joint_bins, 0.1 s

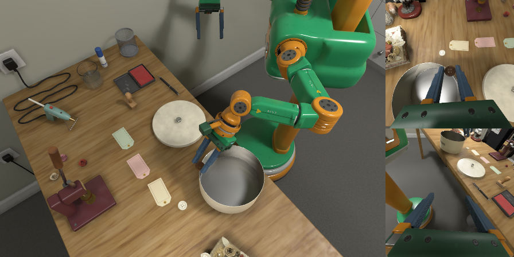R joints 56 45 -36 96 -65 89 -60, 347 -60 126, -14 80 -58, 97 24 10, 80. L joints 64 113 -57 115 74 -73 -124, 307 492 120, 39 43 -81, 74 -67 0, 28. Torso joints 638. Camera 256 797 838, 11 -51 -86, -99 -16 -3

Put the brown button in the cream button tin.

128 128 128 128 128 128 128 255 131 139 122 124 132 133 122 71 128
